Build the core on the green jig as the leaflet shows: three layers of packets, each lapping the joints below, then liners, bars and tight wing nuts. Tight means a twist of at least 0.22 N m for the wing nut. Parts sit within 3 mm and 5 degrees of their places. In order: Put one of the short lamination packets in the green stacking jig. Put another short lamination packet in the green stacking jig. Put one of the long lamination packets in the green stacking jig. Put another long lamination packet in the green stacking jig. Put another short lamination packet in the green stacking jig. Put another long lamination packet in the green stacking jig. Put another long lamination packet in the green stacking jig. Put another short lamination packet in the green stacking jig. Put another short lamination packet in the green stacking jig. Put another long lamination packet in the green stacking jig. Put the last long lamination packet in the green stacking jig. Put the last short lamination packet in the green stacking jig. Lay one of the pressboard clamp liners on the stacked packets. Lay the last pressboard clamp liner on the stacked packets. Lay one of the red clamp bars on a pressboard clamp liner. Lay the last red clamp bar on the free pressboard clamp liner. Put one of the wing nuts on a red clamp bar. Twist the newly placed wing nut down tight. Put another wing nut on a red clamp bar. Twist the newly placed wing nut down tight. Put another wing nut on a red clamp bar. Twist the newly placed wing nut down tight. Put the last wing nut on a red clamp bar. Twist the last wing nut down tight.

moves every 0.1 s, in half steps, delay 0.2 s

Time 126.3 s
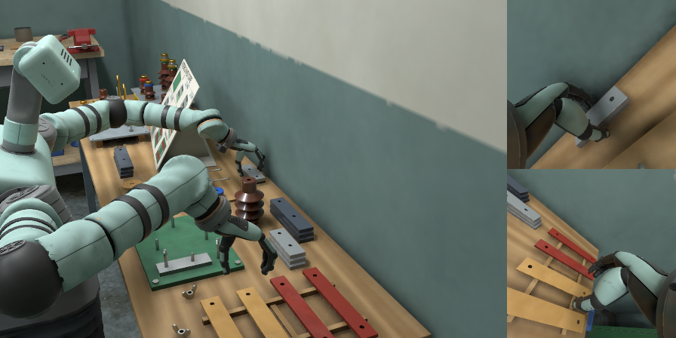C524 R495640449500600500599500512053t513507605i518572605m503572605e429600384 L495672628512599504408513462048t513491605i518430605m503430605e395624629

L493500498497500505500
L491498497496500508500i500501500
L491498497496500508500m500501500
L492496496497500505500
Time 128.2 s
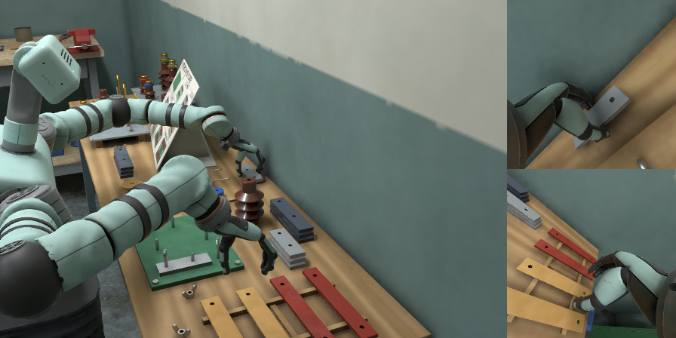C524 R495640449500600500599500512053t513507605i518572605m503572605e429600384 L494673627502600501408503462046t513490605i518432605m503432605e398623627

Lt500496500i500505500m500505500
Lt500496500i500505500m500505500
L497496499t500496499i500503499m500501499
Lt501486497i500508498m500504499
Lt502477494i499514497m500507498
Lt502474493i499516496m500508498
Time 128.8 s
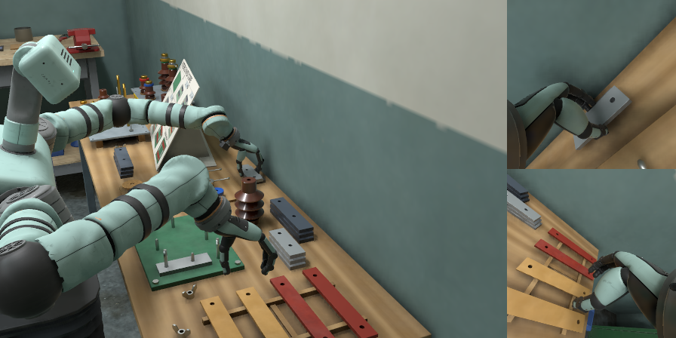C524 R495640449499600500599501512053t513507605i518572605m503572605e429600384 L494673627502600501408503462037t513487605i518438605m503437605e398623627

Lt502474493i499517496m500510498
Li500518495m500510497
hold
hold
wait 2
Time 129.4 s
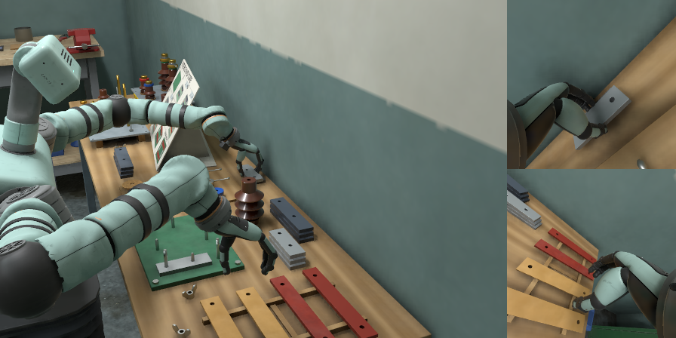C524 R495640449500600500599501512053t513507605i518572605m503572605e429600384 L494673627503600501408503462034t513485605i518439605m503438605e398623627

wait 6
L496474499500496500500
L494450496500490500500
L487436481500478500500
L479430467500468500500
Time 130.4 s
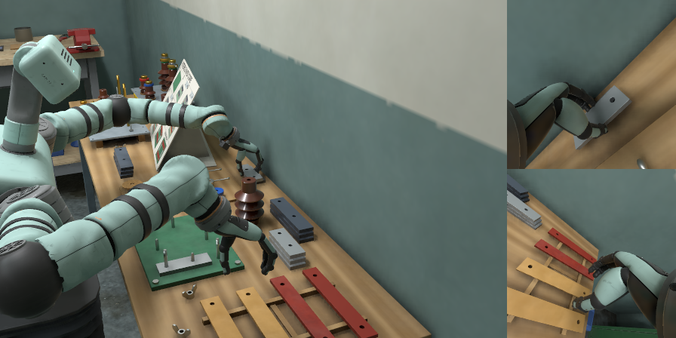C524 R495640449499600500599501512053t513507605i518572605m503572605e429600384 L494671627502600501408502461034t513485605i518439605m503438605e397622627

L472438452500464500500
L468452441500464500500
L464466436500464500500
L461474433500462500500
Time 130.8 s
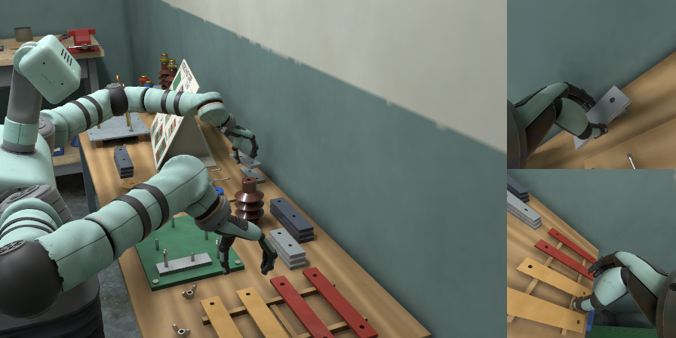C524 R495640449500600500599500512053t513507605i518572605m503572605e429600384 L491658620503600501418503442034t513485605i518439605m503438605e397613627

L460480429501462502500
L459484427501464502500e532462470
L460488429501464502500e534452464
L460490429499464503500e534444457
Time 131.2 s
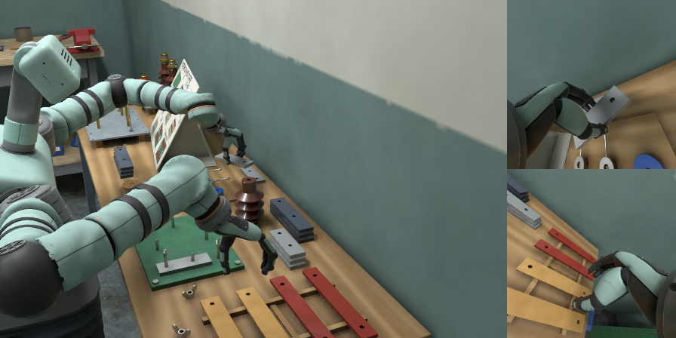C524 R495640449499600500599501512053t513507605i518572605m503572605e429600384 L483653606503600502438503422034t513485605i518439605m503439605e401606624

L460492429498464501500e537450452
L460494429500462500500e540462449
L460494429501462502500e543468444
L458496430501464502500e540478447
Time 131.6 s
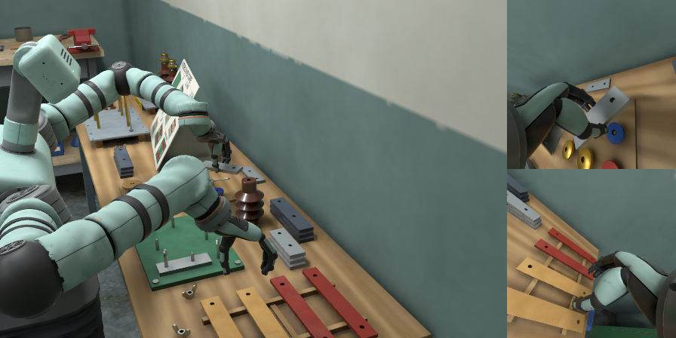C524 R495640449499600500599501512053t513507605i518572605m503572605e429600384 L474652590502600502461503408034t513485605i518439605m503439605e408595616

L458494430500464500500e540484447
L460496429498462501500e533484441
L460496429499462503500
L458496430499464503500
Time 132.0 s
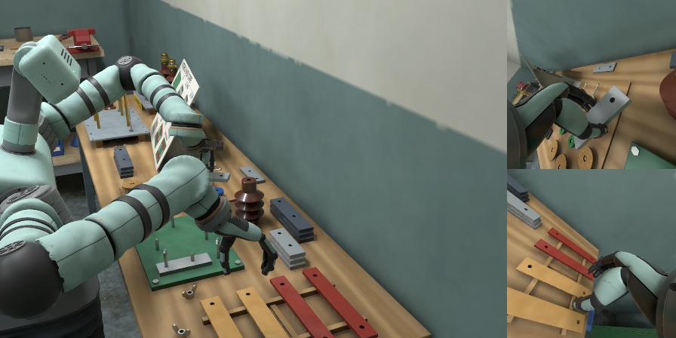C524 R495640449499600500599501512053t513507605i518572605m503572605e429600384 L466652575502600503488504401034t513485605i518439605m503439605e416589604

L458498430500464500500e528500445
L461500433500464500500e529502446
L466506442499468503500e527516455
L470512453499472503500e522518465
